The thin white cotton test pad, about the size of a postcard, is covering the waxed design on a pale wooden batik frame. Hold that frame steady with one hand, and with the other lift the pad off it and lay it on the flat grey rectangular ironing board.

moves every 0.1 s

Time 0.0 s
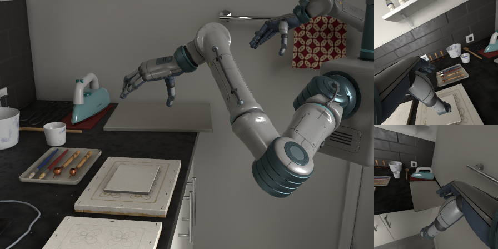C519 R568554610460588474426486566093t515490622i521603619m504605623r487605619l472601598e679550640 L478571517472591529596528504093t515510622i521397619m504395623r487394619l472398598e548584439

hold
Lt500502500i500498499m500499500
Lt500509498i500490495m500494497r500497499l500499500
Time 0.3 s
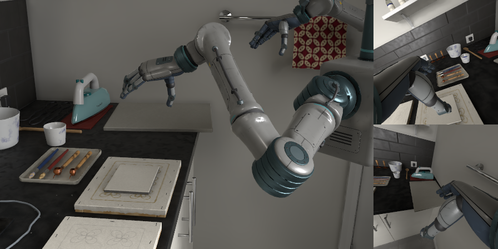C519 R568554610460588474426486566093t515490622i521603619m504605623r487605619l472601598e679550640 L478571517472591529596528504093t515511622i521396619m504395623r487394619l472398598e548584439

Lt498518493i500480488m500485491r500494497l499494496
Lt500522487i500475482m500478485r500481488l499489492
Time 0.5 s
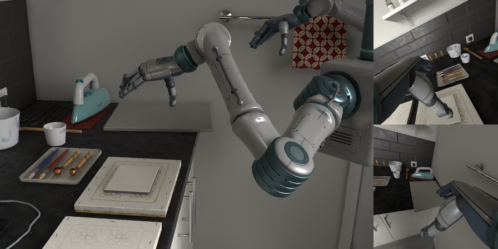C519 R568554610460588474426486566093t515490622i521603619m504605623r487605619l472601598e679550640 L478571517472591529596528504093t514522619i521383612m504386618r487390618l471395597e548584439

Lt502519485i500483485m500480484r500475482l498483485
Lt500511489i500491490m500489490r500483487l498484484
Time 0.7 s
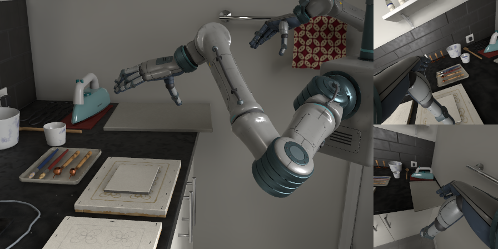C519 R568554610460588474426486566093t515490622i521603619m504605623r487605619l472601598e679550640 L478571517472591529596528504093t516534609i521371602m504372607r487373606l470385588e548584439

Lt500505494i500497495m500493493
Lt499501498i500499498m500497497r500497495
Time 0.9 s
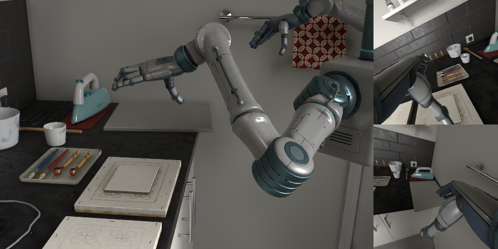C519 R568553610460588474426486566093t515490622i521603619m504605623r487605619l472601598e679550640 L478571517472591529596528504093t515537606i521369599m504369604r487370603l469378580e548584439

Ll499497496
R499501500 Lt500500499l499498497
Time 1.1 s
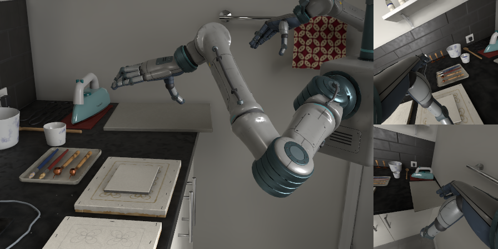C519 R568554610460588474426486566093t515490622i521603619m504605623r487605619l472601598e679550640 L478571517472591529596528504093t515537605i521369599m504368603r487368600l469377578e548584439

R496503501501499500500
R491508501503498500500
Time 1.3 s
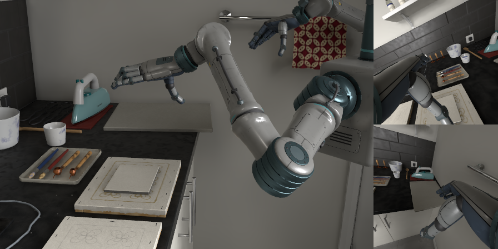C519 R567554610460588475426485565093t515490622i521603619m504605623r487605619l472601598e679550640 L478570517472591529596528504093t515537605i521369599m504368603r487368599l468376577e548584439

R485514501504497500500e488504505
R480520501505495500500e482511508
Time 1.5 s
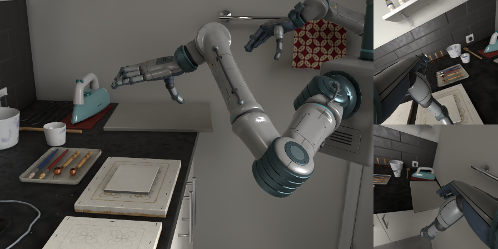C519 R563558611461589477424483563093t515490622i521603619m504605623r487605619l472602598e676551641 L478570517472591529596528504093t514537605i521369599m504368603r487368599l468376577e548584439

R475525500506494500500e479513509
R471530497507492501500e476516509
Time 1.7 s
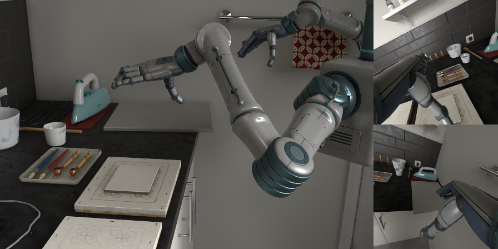C519 R557564611462590479421480558093t515490622i521603619m504605623r487605619l472602598e671554643 L478571517472591529596528504093t514537605i521369599m504368603r487368599l468376577e548584439

R469534493508490502500e473519508
R469536489508490503500e471525507
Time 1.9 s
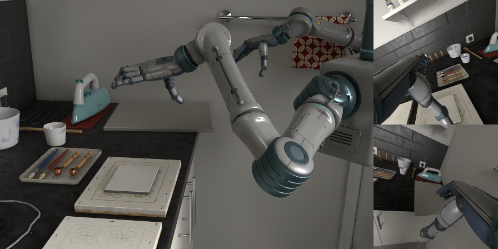C519 R550572609463591482417476550093t515490622i521603619m504605623r487605619l472602598e665558645 L478570517472591529596528504093t514537605i521369599m504368603r487368599l468376577e548584439

R469539484507489504500e471532506
R471540479506488506500e472536503
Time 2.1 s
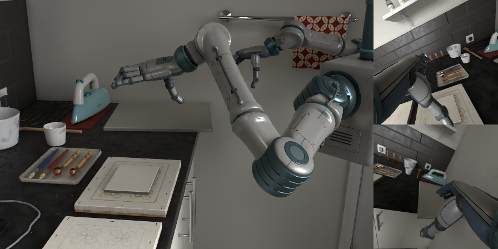C519 R543580605461591483414471541093t515490622i521603619m504605623r487605619l472602598e659565646 L478570517472591529596528504093t514537605i521369599m504368603r487368599l468376577e548584439

R473539474506487507500e475541500
R476536470505488507500e475542496
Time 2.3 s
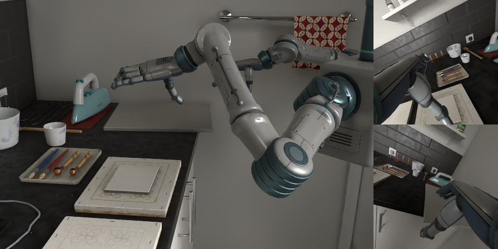C519 R537589599458589483412465531093t515490622i521603619m504605623r487605619l472602598e653574646 L478571517472592529596528504093t514537605i521369599m504368603r487368599l468376577e547584439

R479532468503489508500e478542492
R483529467502490509500e483543489
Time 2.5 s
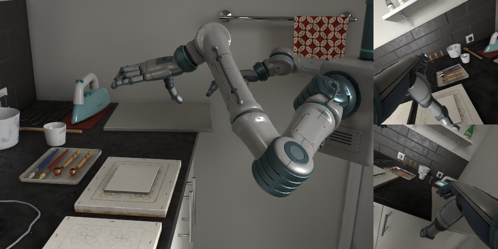C519 R532596592455587481412459523093t515490622i521603619m504605623r487605619l472602598e648583645 L478571517472591529596528504093t514537605i521369599m504368603r487368599l468376577e548584439

R487524469502491509500e487541487
R490520470501492508500e490537486
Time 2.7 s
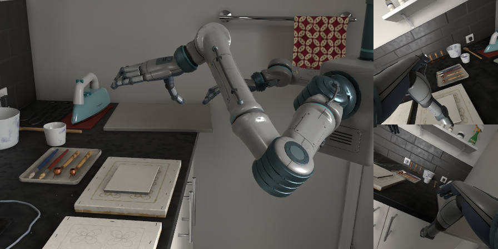C519 R529601585450584480413453516093t515490622i521603619m504605623r487605619l472602598e645592642 L478571517472591529596528504093t514537605i521369599m504368603r487368599l468376577e548584439

R493516474500494507500e493532486
R495511479500496506500e495526488
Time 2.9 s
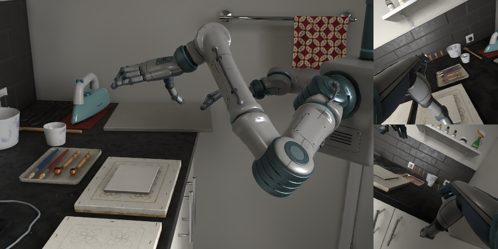C519 R528604580447582478415449513093t515490622i521603619m504605623r487605619l472602598e643599639 L478571517472591529596528504093t514537605i521369599m504368603r487368599l468376577e548584439

R497507484500497505500e497520490
R498504490e498513493
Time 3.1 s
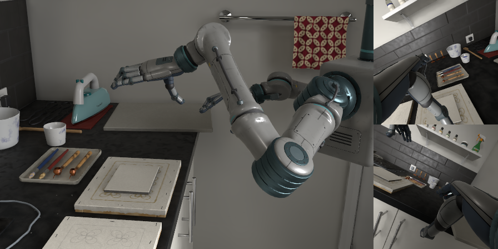C519 R527605577445580477417446511093t515490622i521603619m504605623r487605619l472602598e642604636 L478571517472591529596528504093t514537605i521369599m504368603r487368599l468376577e548584439

R499502496500499501500
R499501499500500501500
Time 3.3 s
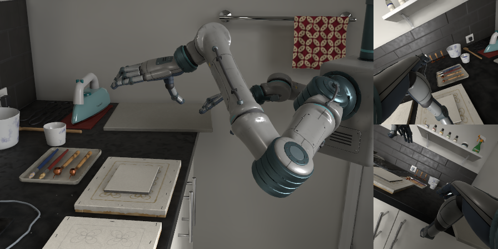C519 R527605576445580477417446511093t515490622i521603619m504605623r487605619l472602598e642605636 L478571517472591529596528504093t514537605i521369599m504368603r487368599l468376577e548584439

hold
hold
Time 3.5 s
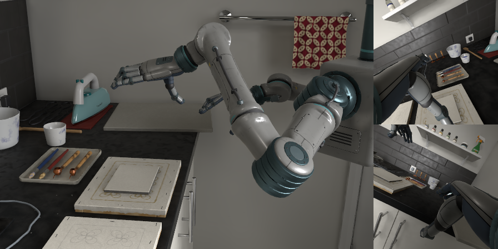C519 R527605576444580477417445511093t515490622i521603619m504605623r487605619l472602598e642605635 L478571517472591529596528504093t514537605i521369599m504368603r487368599l468376577e548584439

hold
R497502489 L493507501498501498500t500493505i500508507m500507507r500507507l502505507
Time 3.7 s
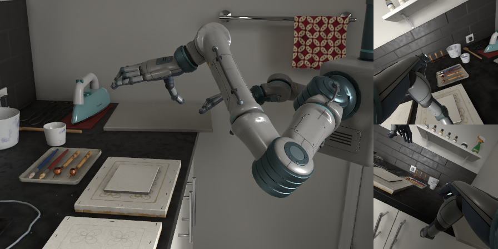C519 R526605576444580477417445511093t515490622i521603619m504605623r487605619l472602598e642605635 L478571517472592529596528504093t514536605i521370599m504368603r487368599l468376577e548584439

R494504477 L487515502495503496500t501490509i500512511m500512511r500512511l503509511
R488506465e473510484 L483526498492504494500t501489509i500510508m500510508r500509508l502507509
